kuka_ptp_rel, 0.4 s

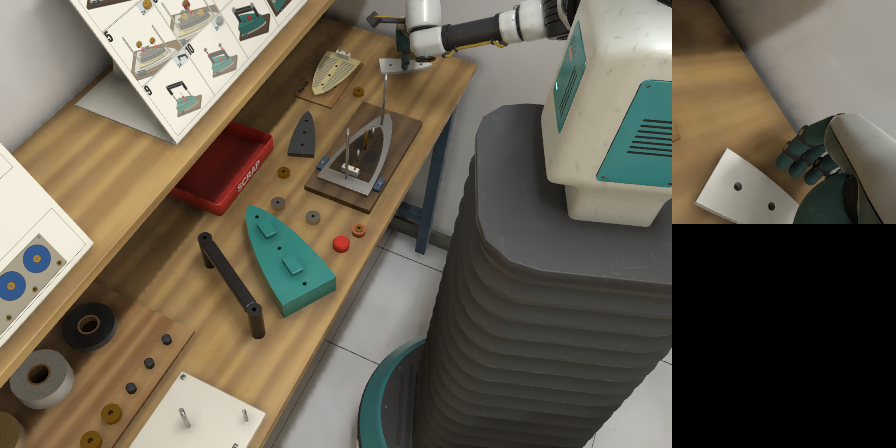R joints -17 47 75 7 -57 92, 262 -659 34, -1 -2 -100, 16 -99 2, 50, tips 15 14 124, 21 79 126, 4 80 125, -13 80 122, -27 82 109. Torso joints 457. Base. Camera 277 642 1035, 7 -61 -79, -99 -12 1

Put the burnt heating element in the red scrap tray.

PTP_REL {A1 -0.28, A2 -0.17, A3 1.29, A4 -0.20, A5 -0.77, A6 -0.14}
GRIP(52.0)
SET_thumb({thumb_x 0.0, thumb_y -3.1, thumb_z 0.0})
SET_index({index_x 0.1, index_y 2.4, index_z -0.2})
SET_middle({middle_x 0.0, middle_y 3.0, middle_z 0.0})
SET_ring({ring_x 0.0, ring_y 2.9, ring_z 0.0})
SET_little({little_x 0.0, little_y 2.9, little_z 0.0})
